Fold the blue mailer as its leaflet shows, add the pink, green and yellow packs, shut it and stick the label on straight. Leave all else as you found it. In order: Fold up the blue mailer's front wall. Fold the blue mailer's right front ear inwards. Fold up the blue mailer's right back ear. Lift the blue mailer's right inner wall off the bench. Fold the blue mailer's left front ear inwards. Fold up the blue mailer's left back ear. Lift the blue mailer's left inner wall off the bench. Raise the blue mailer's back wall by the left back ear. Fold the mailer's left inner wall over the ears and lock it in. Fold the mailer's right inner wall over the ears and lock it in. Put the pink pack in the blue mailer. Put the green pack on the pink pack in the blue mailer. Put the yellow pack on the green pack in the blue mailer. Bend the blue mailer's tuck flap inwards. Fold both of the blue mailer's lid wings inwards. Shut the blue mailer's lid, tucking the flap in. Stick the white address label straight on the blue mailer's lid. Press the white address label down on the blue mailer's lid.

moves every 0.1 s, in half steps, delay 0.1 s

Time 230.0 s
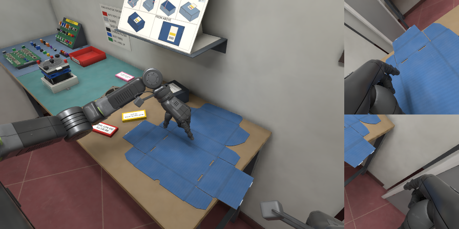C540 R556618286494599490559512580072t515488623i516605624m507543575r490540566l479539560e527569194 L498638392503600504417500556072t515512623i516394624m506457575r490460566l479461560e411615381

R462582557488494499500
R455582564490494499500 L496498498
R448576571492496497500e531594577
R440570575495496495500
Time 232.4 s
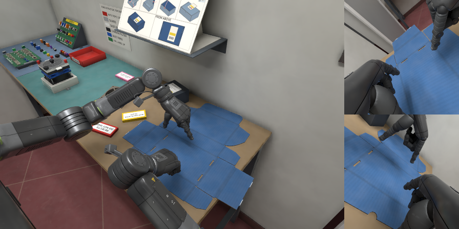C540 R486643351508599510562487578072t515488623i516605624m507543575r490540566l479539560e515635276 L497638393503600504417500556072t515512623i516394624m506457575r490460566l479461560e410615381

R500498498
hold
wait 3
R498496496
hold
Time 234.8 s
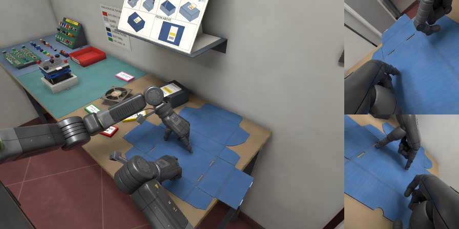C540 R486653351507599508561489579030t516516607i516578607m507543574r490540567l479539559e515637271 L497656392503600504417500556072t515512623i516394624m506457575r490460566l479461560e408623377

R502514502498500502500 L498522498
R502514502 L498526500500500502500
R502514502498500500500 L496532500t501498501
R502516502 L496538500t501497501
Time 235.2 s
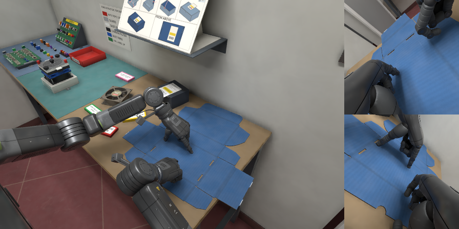C540 R487655351506600508561490579030t516516607i516578607m507543574r490540567l478539560e515638270 L497656391504600505417501556074t515514622i515394624m506457575r490460566l479461560e408623377

R502514504498500500500 L496542500
R502510504 Lt501496502
L496542502
Lt502495502
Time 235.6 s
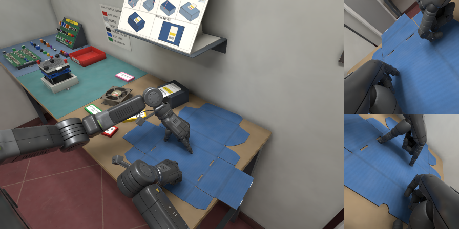C540 R486658351506600507561491579030t516516607i516578607m507543574r490540567l478539560e514639269 L497656391505600505417501556074t514515622i515395624m506457575r490460566l479461560e408623376

Lt502494502
Lt502493503
Li501499500
Lt502492503
R507500505
R507500507 Lt502492503
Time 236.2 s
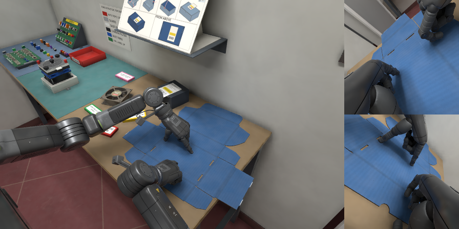C540 R486658351506600507561491579030t516516607i516578607m507543574r490540567l478539560e514639269 L497656391505600505417501556074t515514622i515394624m506457575r490460566l479461560e409623377

Lt502491503
hold
hold
R504508504 Lt502490503
R507514507 L496540500
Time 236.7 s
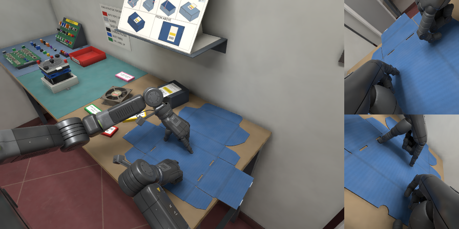C540 R487658352506600507561491579030t516516607i516578607m507543574r490540567l478539560e514639270 L497656391505600505417501556074t515514622i515394624m506457575r490460566l479461560e409623377

R514514515
R516506520502500500500 Lt502489503
R514498516513500490500
R511492511524500481500e508500483 Lt502489503
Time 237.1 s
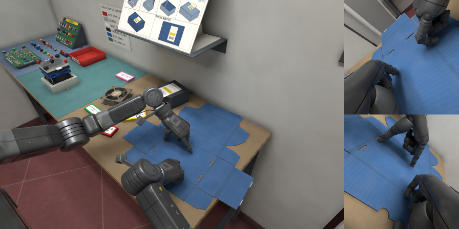C540 R488659354506600507561490579032t515514608i516578607m507543574r490540567l478539560e514639270 L497656391504600506417500556074t514514622i515394623m506457575r490460566l479461560e409623377

R509490507531502474500e507504475 Li501501500
R507488505535502474500e503506473 Lt503488503
R507486505535502472500t500505498e501508472 L498538500
R505482505535500472500e499508474 Lt503487504
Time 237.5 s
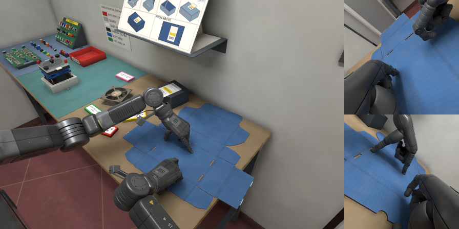C540 R489657354521594527558466574034t515512609i516578607m507543574r490540567l478539560e515639266 L497656391504600506417500556074t514514622i514395624m506457575r490460566l479461560e409623377

R505478507531500476500t501506497e500504482 Lt504487504i503500501
R507472509528500481500t501507497 Lt504486504
R514466516517504488500
R521460526505508495500t501508497
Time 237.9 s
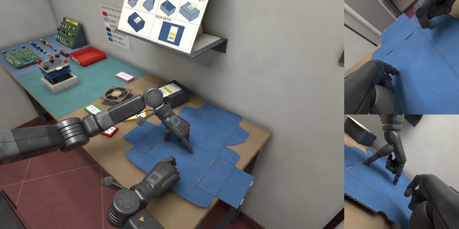C540 R488652354534584543551446567033t515513608i516578607m507543574r490540567l478539560e515640262 L497656392504600506417500556073t514513623i514393623m506457575r490460566l479461560e409623377

R532456536496516502500t501507497
R541460542491526509500 Li503503502
R550470547491536511500 Lt505487504
R552482546491538511500t502500499e476490571
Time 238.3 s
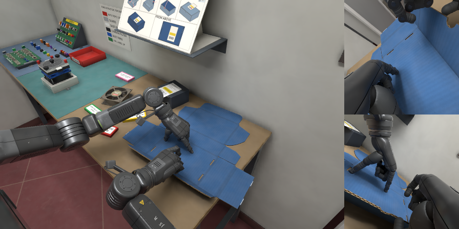C540 R493644358536586536560449562026t516520605i516578607m507543574r490540567l478539560e513640269 L497656392504600506417500556073t515513623i515393623m506457575r490460566l479461560e409623377

R553488542493536509500t501499500e481486563
R555498538493530509500t501498500e489484548 Li502503502
R560508529491516511500t499497500
R565518523489502513500t499497500
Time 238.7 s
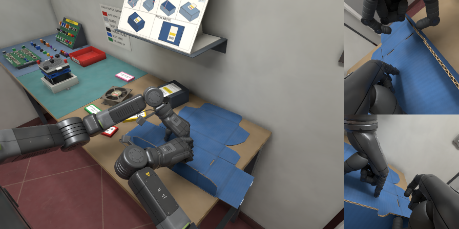C540 R502643366536590524575456550027t518519606i516578607m507543574r490540567l478539560e509638281 L498656392504600506417500556073t516512623i516393623m506457575r490460566l479461560e409623377

R564530517486488518500t498497500 Li502505502
R560540513484480522500t498497500 Lt503487503
R550544512483478524500t498498500 Li502506502
R541540509484476520500t498498500 Li502506502
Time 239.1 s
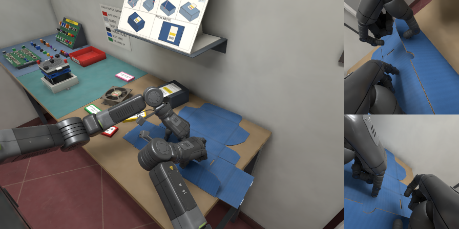C540 R512648368523596517575471559030t517516607i516578607m507543574r490540567l478539560e513636278 L498656392504600506417500556073t515513623i516393623m506457575r490460566l479461560e409623377

R524516497497476506500
R512498480509476491500
R500488470518474484500 Li503507503
R492482465520472482500 Lt504486504
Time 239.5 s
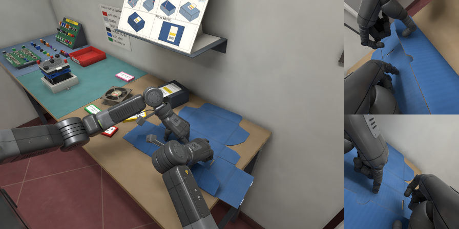C540 R514648367518596520565473571031t516514607i516578607m507543574r490540567l478539560e518634272 L497656392504600506417500556073t515513623i515393623m506457575r490460566l479461560e409623377

R488482465520472484500t499501499e529494420 Li502507503
R486488463518470486500 Li502507502
R488494463517468490500 Lt503485504
R492500463513464492500 Li502507502
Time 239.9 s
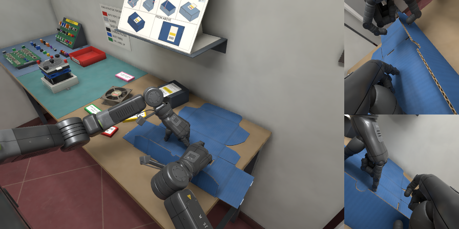C540 R512645360523591536547458577030t515516607i516578607m507543574r490540567l478539560e523634258 L498656392504600506417501556073t515513623i516394623m506457575r490460566l479461560e409623377

R496504462511462495500
R502508464510462497500 Lt503485504
R502510464510464499500 Li502508503
R504510465510466499500t500499500 Li502509503
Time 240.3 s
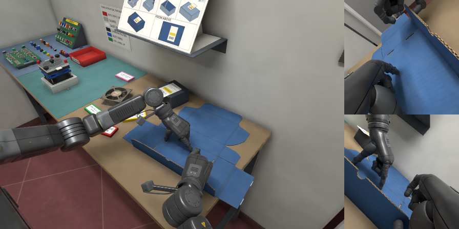C540 R510645353516587547526450583030t515516607i516578607m507543574r490540567l478539560e529628241 L498656392504600505417501556073t515513623i515393623m506457575r490460566l479461560e408623377

R502506480506476499500t501499500 Li502510503
R503504492 Lt503484504i502511503
Rt501500500 Li502511503
Lt503484504i502512503
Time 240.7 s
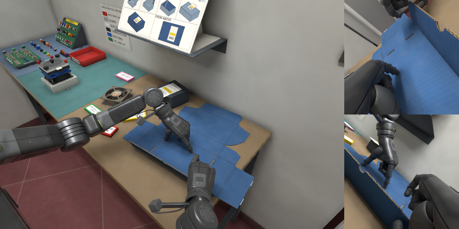C540 R510646349509585552514447584030t516515607i516578607m507543574r490540567l478539560e531622231 L498656392505600505417501556073t515513623i515394623m506457575r490460566l479461560e408623377

Li502513504
Li502514504
Li502515504
R501502506 Lt503483504
hold
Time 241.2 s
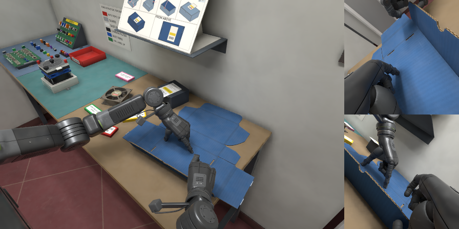C540 R511646349509585552515447584030t516516607i516578607m507543574r490540567l478539560e532622230 L498656392505600505417501556073t515514622i515395624m506457575r490460566l479461560e408623377

Lt503482504
R500502504
hold
Lt503481505
Lt503480505
hold
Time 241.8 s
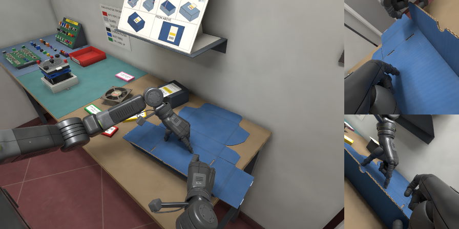C540 R510647349509585552515447584030t516516607i516578607m507543574r490540567l478539560e531622231 L498656391505600505417501556073t515514622i515395624m506457575r490460566l479461560e408623377

hold
hold
L494540501
Lt503480505
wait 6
Lt503481504
hold
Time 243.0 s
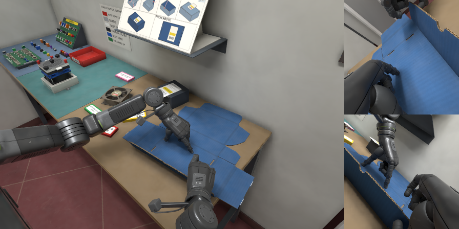C540 R510647349509585552515447584030t516516607i516578607m507543574r490540567l478539560e531622231 L498656392505600505417501556073t515513623i515395624m506457575r490460566l479461560e408623377

hold
hold
hold
hold
Lt503480505
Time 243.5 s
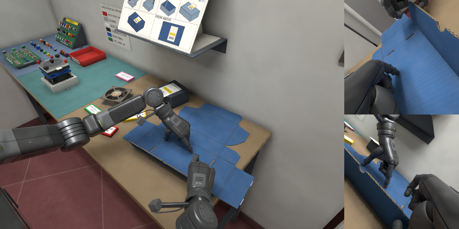C540 R510647349509585552515447584030t516516607i516578607m507543574r490540567l478539560e531622231 L498656392505600505417501556073t515514622i515395624m506457575r490460566l479461560e409623377

hold
Lt503479505
hold
hold
R504508496490488503500
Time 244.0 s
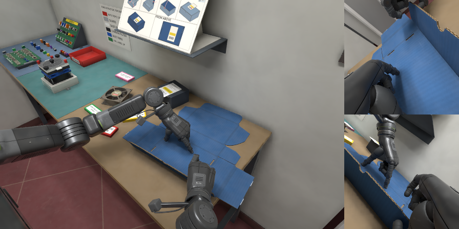C540 R510647349509585552515447584030t516516607i516578607m507543574r490540567l478539560e531622231 L498656392505600505417501556073t515513623i515395624m506457575r490460566l479461560e409623377

R509514489481476506500
R514516484475470509500
R512516484475470511500
R512516484475468511500
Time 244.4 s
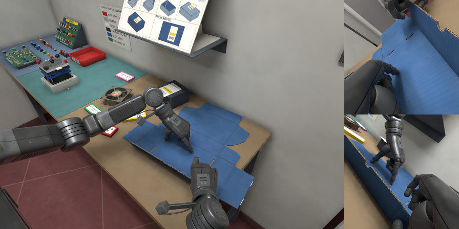C540 R511649347501590544505456590030t516516607i516578607m507543574r490540567l478539560e537614230 L498656392505600505417501556073t515513623i515395624m506457575r490460566l479461560e409623377

R515514486475470511500
R526504499481478508500
R536494514487484506500
R536486534492478503500
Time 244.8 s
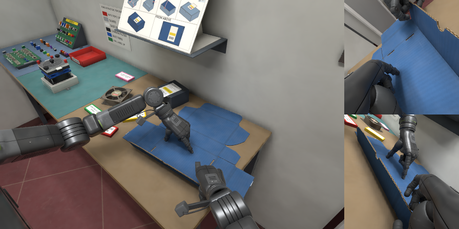C540 R514651343489595529490470595030t516516607i516578607m507543574r490540567l478539560e542600233 L498656392505600505417501556073t515513623i515395624m506457575r490460566l479461560e408623377

R528480549496468500500e510490555
R513476561498460500500e504508570
R496476565500458502500
R477480565502458502500
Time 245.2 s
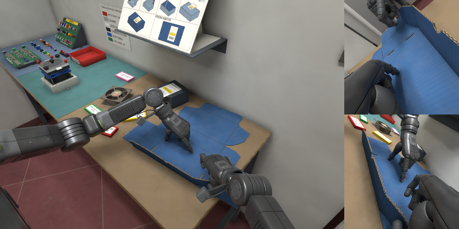C540 R519648351483596523473473592031t516515607i516578607m507543574r490540567l478539560e544597243 L498656392505600505417501556073t515513623i515395624m506457575r490460566l479461560e408623377

R461488561500458500500 Lt502480504
R446496551500458500500
R438502539500460500500
R432514522500462500500
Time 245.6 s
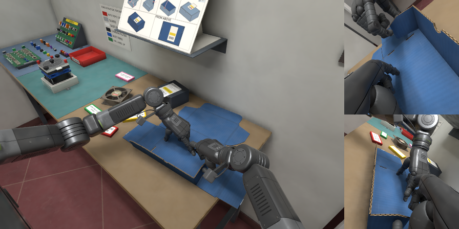C540 R512645362477596518449472581031t516515607i516578607m507543574r490540567l478539560e542601259 L498656392505600505417501556073t515513623i515395624m506457575r490460566l479461560e409623377

R430522508500462500500e485514548
R437528495500466500500 Lt502479505
R454522489500470500500
R502498496498488500500
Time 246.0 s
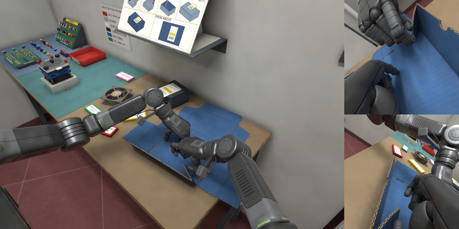C540 R500648363473596512432472567030t516515607i516578607m507543574r490540567l478539560e539605268 L498656392505600505417501556073t515513623i515395624m506457575r490460566l479461560e409623377

R551470508498506500500
R585456506500520500500
R594456491500524500500
R591460469500522500500
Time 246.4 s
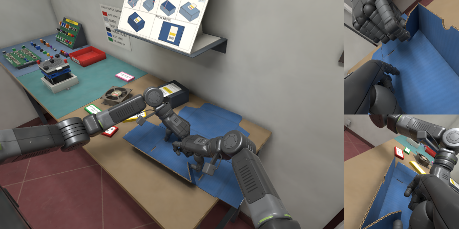C540 R504645363473596511429473565030t516516607i516578607m507543574r490540567l478539560e540603268 L498656392505600505417501556072t515513623i516395624m506457575r490460566l479461560e409623377

R586464460500522500500e519474437
R586490480500526496500e513480454 Lt501480504
R592514511501534492500e506488481
R598532533501538488500
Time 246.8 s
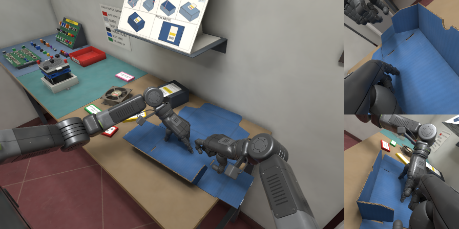C540 R522638357476596516440473575030t516516607i516578607m507543574r490540567l478539560e543599258 L498656392505600505417501556072t515513623i515395624m506457575r490460566l479461560e408623377

R597534541503538488500 Lt502480504
R590540548500534484500 Li501514503
R581546559500532480500
R571554572497528474500
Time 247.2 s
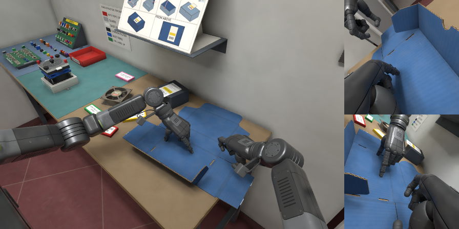C540 R540644364488597521458476588030t516516607i516578607m507543574r490540567l478539560e543599260 L498656392505600505417501556073t515513623i515395624m506457575r490460566l479461560e408623377

R557560576495522474500e481500579
R533562563487514477500e477498577 Lt502479505
R515558543484508482500e477500565
R501538522 Lt502480505
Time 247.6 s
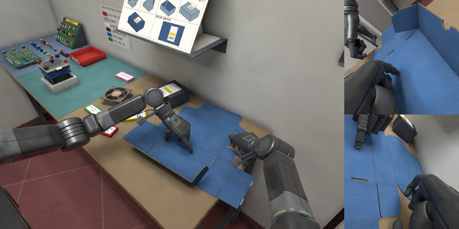C540 R552655377506598518469485594030t516516607i516578607m507543574r490540567l478539560e539600273 L498656391505600505417501556073t515513623i515395623m506457575r490460566l479461560e409623377

R499518510 Lt502481504
hold
R500504502498500500500
Li502514504
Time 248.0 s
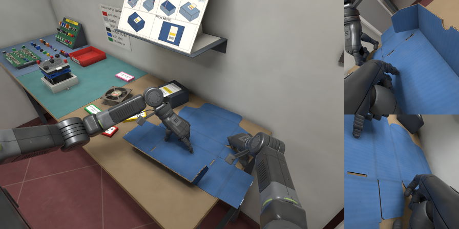C540 R553660379511599513470491595030t516516607i516578607m507543574r490540567l478539560e537600278 L498656391505600505417501556073t515513623i515395623m506457575r490460566l479461560e409623377

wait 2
Lt502482504
hold
Lt501483504
Lt501484504
Rt500499500
Lt501485504
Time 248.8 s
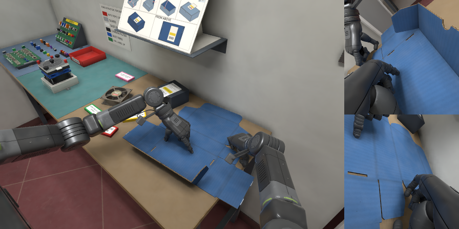C540 R553660379511599512470492595030t516516607i516578607m507543574r490540567l478539560e537600278 L498656392505600505417501556073t515513623i515395624m506457575r490460566l479461560e409623377

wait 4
Rt501499500
hold
hold
hold
R493504509
R484504514504500502500
R483498512517500504500
